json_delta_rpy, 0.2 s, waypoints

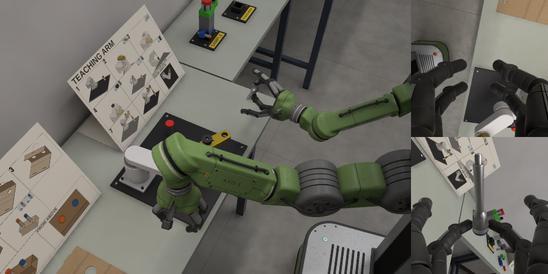R 552 -168 166, 93 -37 -6, -9 -39 92, 125, tips 18 -72 147, 18 69 148, -18 19 146, -18 -18 146. L 607 356 240, 0 1 -100, 100 1 0, 34, tips 19 25 146, 18 -25 146, -18 -25 146, -18 25 146. Base. Camera 417 774 1155, 18 -58 -80, -95 -30 0

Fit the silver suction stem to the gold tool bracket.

{"right": {"position": {"x": 5.4, "y": 29.3, "z": 29.4}, "rotation": {"roll": -21.6, "pitch": 3.8, "yaw": 5.9}, "grip": 1.00, "thumb": {"thumb_x": 0.0, "thumb_y": -0.2, "thumb_z": -0.1}, "index": {"index_x": 0.0, "index_y": 0.3, "index_z": -0.1}, "middle": {"middle_x": 0.0, "middle_y": -14.9, "middle_z": -5.0}, "ring": {"ring_x": 0.0, "ring_y": 14.9, "ring_z": -5.1}}, "left": {"position": {"x": -0.1, "y": 0.2, "z": -0.1}, "grip": 0.28, "thumb": {"thumb_x": -0.3, "thumb_y": 0.0, "thumb_z": 0.2}, "index": {"index_x": 0.0, "index_y": -0.7, "index_z": -0.2}, "middle": {"middle_x": 0.0, "middle_y": 0.9, "middle_z": 0.1}, "ring": {"ring_x": 0.0, "ring_y": 0.3, "ring_z": 0.1}}, "base": {"forward": -0.4, "left": -0.1, "turn_left": 0.0}}
